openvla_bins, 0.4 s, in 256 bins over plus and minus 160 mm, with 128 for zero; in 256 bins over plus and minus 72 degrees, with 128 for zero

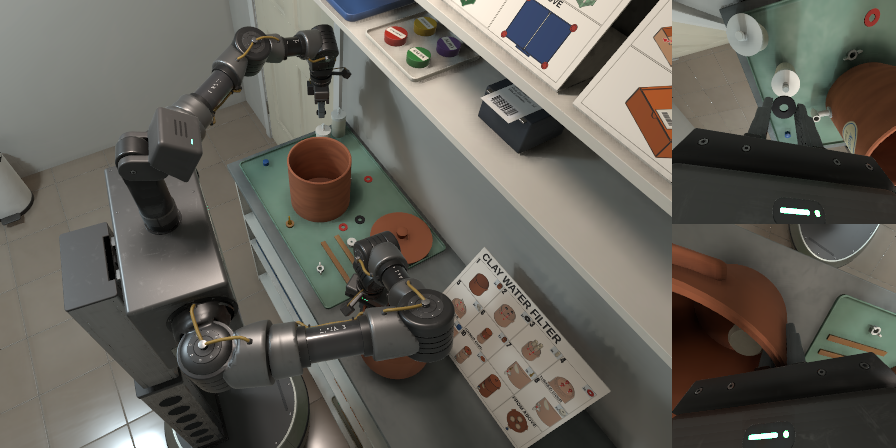R 80 229 1295, -2 58 81, -87 -40 27, 8. L -50 -385 1659, -2 58 81, 6 81 -58, 32. Base. Camera 1317, 1 -58 -81

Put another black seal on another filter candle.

128 128 128 128 128 128 0 131 147 154 128 128 128 69 128 128 128
